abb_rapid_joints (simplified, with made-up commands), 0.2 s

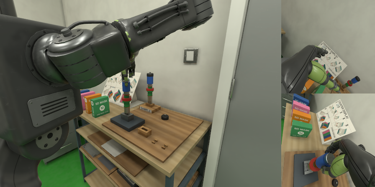R joints 121 40 -118 117 -101 46 -130, 463 -80 1057, 1 0 -100, 83 56 1, 38, tips 15 21 124, 24 73 125, 6 74 125, -10 40 65, -21 39 59. L joints 10 47 34 135 69 -71 86, 430 298 1220, 53 -81 -25, -84 -54 -3, 96, tips 15 12 123, 21 -106 124, 4 -106 125, -13 -107 122, -28 -104 102. Torso joints 444. Base. Camera -175 -440 1213, 88 38 -29, 39 -92 -1
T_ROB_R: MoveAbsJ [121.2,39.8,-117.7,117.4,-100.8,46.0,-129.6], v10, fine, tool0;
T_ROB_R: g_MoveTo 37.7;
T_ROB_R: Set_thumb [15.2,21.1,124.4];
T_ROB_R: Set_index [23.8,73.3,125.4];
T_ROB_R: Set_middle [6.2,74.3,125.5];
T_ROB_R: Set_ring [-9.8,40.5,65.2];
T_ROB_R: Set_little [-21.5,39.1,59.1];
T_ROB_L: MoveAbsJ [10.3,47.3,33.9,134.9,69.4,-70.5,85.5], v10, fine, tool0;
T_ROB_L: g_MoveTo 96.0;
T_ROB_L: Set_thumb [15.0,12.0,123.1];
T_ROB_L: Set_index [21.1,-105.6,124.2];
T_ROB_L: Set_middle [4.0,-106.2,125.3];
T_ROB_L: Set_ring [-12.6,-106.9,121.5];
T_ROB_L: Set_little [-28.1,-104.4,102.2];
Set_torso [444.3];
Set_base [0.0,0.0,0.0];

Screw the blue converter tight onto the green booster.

T_ROB_R: MoveAbsJ [123.5,34.3,-118.7,119.9,-108.7,56.7,-101.3], v150, fine, tool0;
T_ROB_R: g_MoveTo 21.4;
T_ROB_R: Set_thumb [17.2,49.5,116.0];
T_ROB_R: Set_index [21.9,58.5,122.5];
T_ROB_R: Set_middle [5.7,59.8,120.4];
T_ROB_R: Set_ring [-9.8,40.5,62.7];
T_ROB_R: Set_little [-20.4,39.1,56.5];
T_ROB_L: MoveAbsJ [10.3,47.3,33.9,134.9,69.4,-70.5,85.6], v10, fine, tool0;
